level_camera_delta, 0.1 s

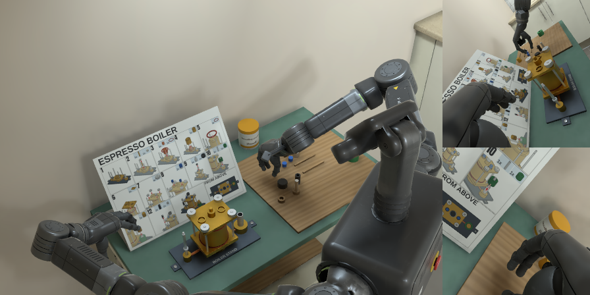R 87 1183 1221, 0 100 1, -58 -1 81, 25, tips 15 27 124, 24 67 126, 6 66 125, -10 40 66, -21 39 60. L -318 1072 858, 19 96 21, -61 28 -74, 96, tips 15 12 123, 21 -106 124, 4 -106 125, -13 -107 122, -28 -104 102. Base. Camera 1281, -4 66 75, 100 6 0

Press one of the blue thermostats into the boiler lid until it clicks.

R524521544500493500501t500500501i500500500m500500500r500500500l500500500 L500500500 B500500500
